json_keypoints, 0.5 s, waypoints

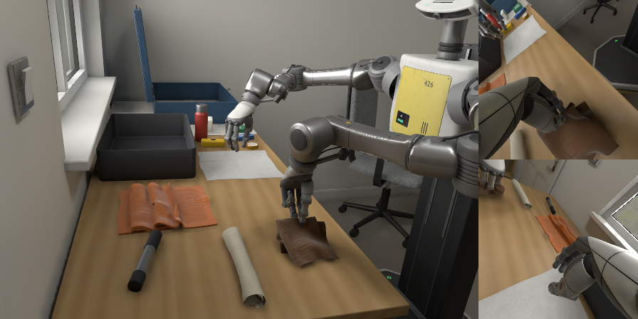R 624 -218 113, 0 0 -100, 83 56 0, 29, tips 15 28 134, 25 74 135, 7 73 135, -11 43 71. L 568 204 61, 0 36 -93, -1 93 36, 0, tips 17 -43 133, 26 -60 135, 7 -60 134, -11 -47 60. Base. Camera 953 1004 551, -24 -90 -36, -97 24 5
{"right": {"points": [624.3, -218.3, 232.8, 603.9, -232.1, 112.8, 644.7, -204.5, 112.8], "thumb": [14.8, 27.9, 134.5], "index": [25.4, 73.5, 135.4], "middle": [7.0, 73.4, 135.3], "ring": [-10.7, 43.3, 71.1]}, "left": {"points": [567.3, 161.0, 172.6, 567.5, 213.3, 64.2, 567.6, 194.6, 57.0], "thumb": [17.5, -43.5, 133.2], "index": [25.7, -60.1, 135.2], "middle": [7.5, -59.5, 134.0], "ring": [-10.9, -46.8, 60.2]}, "base": [0.0, 0.0, 0.000]}

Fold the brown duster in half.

{"right": {"points": [624.2, -218.5, 232.8, 603.9, -232.1, 112.8, 644.6, -204.6, 112.8], "thumb": [14.8, 28.6, 133.9], "index": [26.0, 73.0, 135.1], "middle": [7.2, 72.7, 134.7], "ring": [-10.7, 44.0, 70.6]}, "left": {"points": [566.7, 121.2, 150.5, 567.3, 185.0, 48.4, 567.5, 167.2, 39.2], "thumb": [19.6, -65.0, 123.8], "index": [23.4, -48.9, 130.8], "middle": [6.2, -49.8, 129.1]}}
